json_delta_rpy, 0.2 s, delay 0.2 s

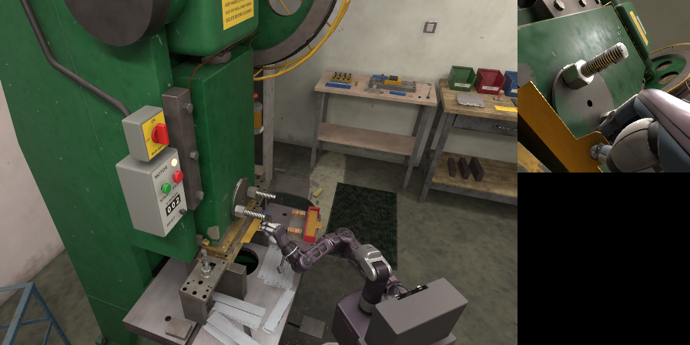R 436 225 953, 84 53 -1, 1 0 100, 0, tips 12 37 103, 19 43 105, 5 44 105, -9 35 47, -18 35 43. Base. Camera -434 581 1866, 76 -30 -57, -37 -93 0

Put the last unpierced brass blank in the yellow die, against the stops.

{"arm": {"position": {"x": -0.6, "y": 0.7, "z": 0.4}, "ring": {"ring_x": -0.3, "ring_y": 1.2, "ring_z": -0.2}}}
